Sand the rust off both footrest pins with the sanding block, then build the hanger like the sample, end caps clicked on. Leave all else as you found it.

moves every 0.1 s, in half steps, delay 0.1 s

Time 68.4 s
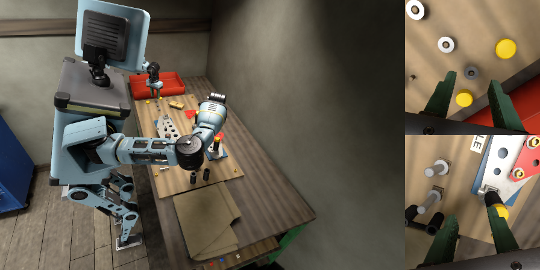C542 R531680447499600500558500581038e501636376 L432714581499600501415499552042e356647586

R596484452499474498500
R595488453500476500500 L500500500
R590492454499476498500
R572504463499480498500
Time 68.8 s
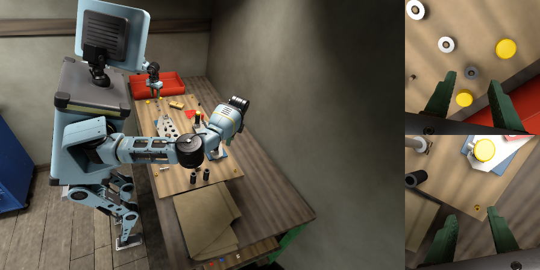C542 R550677437499600500544500590038e501635379 L432714581499600501415499552042e356647586

R547516476500486497500
R526516491500492497500
R512508496499496498500
hold
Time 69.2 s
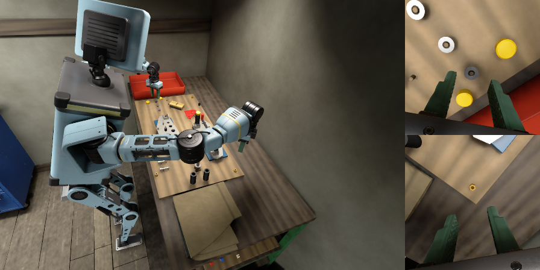C542 R564679429500600501532500595038e502636384 L432714581499600501415499552042e356647586

hold
hold
hold
L501508502
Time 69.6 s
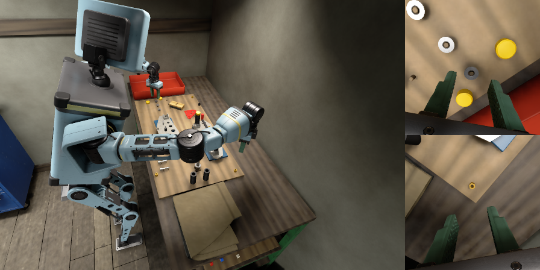C542 R564679429500600500531500595038e502636385 L432714581499600501415499552042e356647586

L504520505
L502530503
L501534502
L500530500
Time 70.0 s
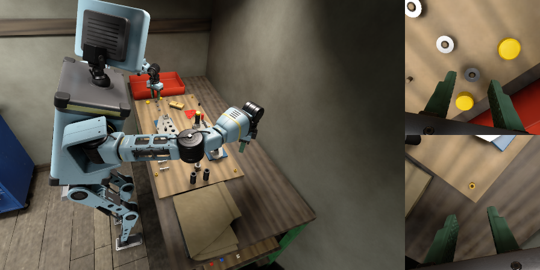C542 R564679429500600500531500595038e502636385 L433717582499600501415499552042e357648586

L500522500
L500512500
hold
hold
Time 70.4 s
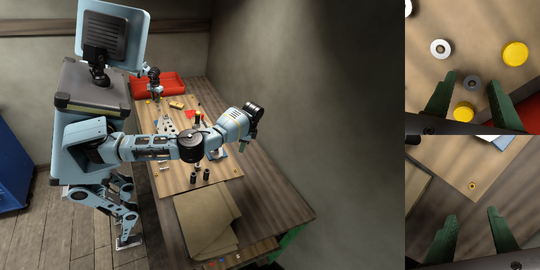C542 R564679429500600500531500595038e502636385 L433723582499600501415499552042e358649586

L500500500497500500460
L500500500497500500460
L500500500500500500465
hold
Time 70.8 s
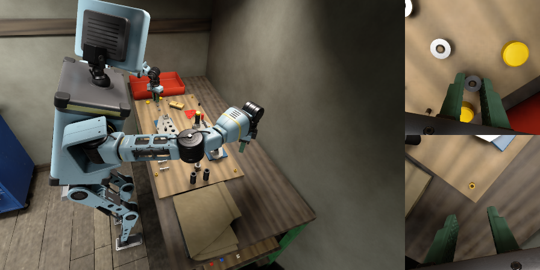C542 R564679429500600500531500595038e502636385 L433723582499600500415500552020e358649586

hold
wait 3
L502472499
L502442493500498500500
L508430471500492500500
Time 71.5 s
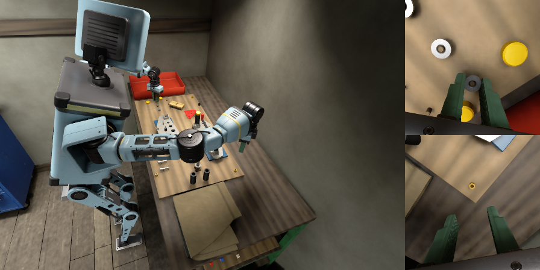C542 R564679429500600500531500595038e502636385 L433723581499600500415499552020e358648586

L518430444500484500500
L526446422501478502500
L532466407498476501500
L535484400498476501500e570496507
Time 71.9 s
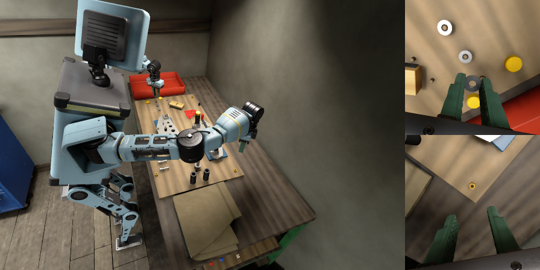C542 R564679429500600500531500595038e502636385 L437706570500600501409499542020e362647587

L534492399500476500500e578496503
L535496398500476500500e586498500
L534500399497476500500
L534498399499474498500
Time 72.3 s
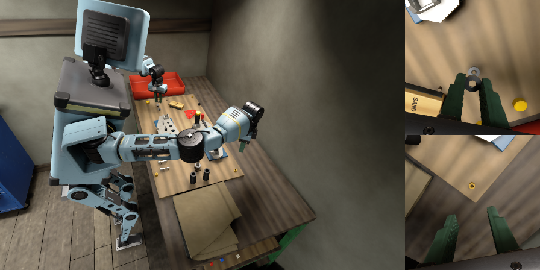C542 R564679429500600500531500595038e502635385 L444704548499600501403499525020e379646588

L534498399500474500500
L535498398500476500500e608500470
L535498398499476498500e605498463
L534498399497476500500e604500451
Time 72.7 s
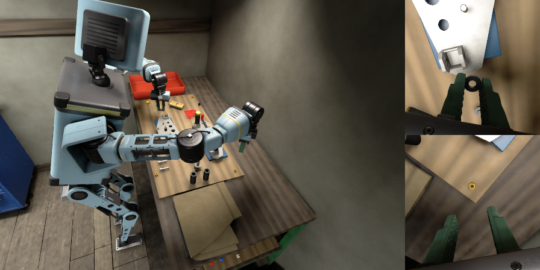C542 R564679429500600500531500595038e502636385 L452703525500600502400500506020e402647583

L534500399498474501500e600502446
L535500400500474500500e597502436
L535500400500476500500e591502431
L534500399499476498500
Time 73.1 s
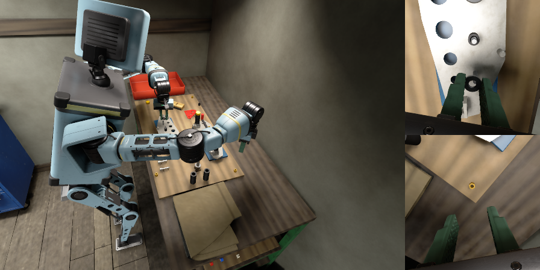C542 R564679429500600500531500595038e502636385 L459703506500600501401500490020e425647571

L530502404499478498500
L524508429499482498500
L516516452500488500500
L509514476500494500500
